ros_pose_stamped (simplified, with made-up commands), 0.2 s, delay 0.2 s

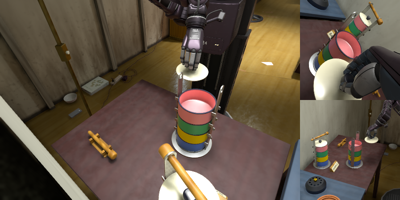R 408 38 247, 0 -3 -100, 94 34 -1, 15, tips 12 25 104, 17 51 106, 3 54 105, -10 46 102, -23 48 92. Base. Camera 915 219 564, -59 -45 -67, -55 83 -7
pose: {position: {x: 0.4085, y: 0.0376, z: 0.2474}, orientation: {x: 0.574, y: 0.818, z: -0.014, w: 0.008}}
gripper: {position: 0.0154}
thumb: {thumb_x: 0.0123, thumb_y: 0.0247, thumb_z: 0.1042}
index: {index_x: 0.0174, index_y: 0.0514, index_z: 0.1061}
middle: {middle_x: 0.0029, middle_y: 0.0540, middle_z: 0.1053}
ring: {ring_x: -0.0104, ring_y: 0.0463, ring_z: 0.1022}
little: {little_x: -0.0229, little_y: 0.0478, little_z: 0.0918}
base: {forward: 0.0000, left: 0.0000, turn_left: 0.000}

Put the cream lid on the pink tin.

pose: {position: {x: 0.4618, y: 0.0970, z: 0.2553}, orientation: {x: 0.638, y: 0.770, z: -0.002, w: 0.000}}
gripper: {position: 0.0006}
thumb: {thumb_x: 0.0142, thumb_y: 0.0413, thumb_z: 0.0990}
index: {index_x: 0.0167, index_y: 0.0393, index_z: 0.1020}
middle: {middle_x: 0.0033, middle_y: 0.0478, middle_z: 0.1029}
ring: {ring_x: -0.0104, ring_y: 0.0466, ring_z: 0.1022}
little: {little_x: -0.0230, little_y: 0.0478, little_z: 0.0918}
